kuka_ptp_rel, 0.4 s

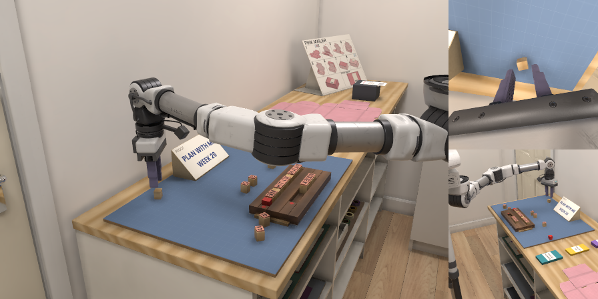R joints -43 93 85 60 89 96 140, 879 143 62, -1 -1 -100, -39 92 0, 31. Torso joints 587. Base. Camera 286 883 498, 44 -82 -36, -89 -46 -2

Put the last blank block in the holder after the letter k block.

PTP_REL {A1 0.15, A2 -0.01, A3 0.01, A4 -0.34, A5 0.05, A6 -0.14, A7 0.65}
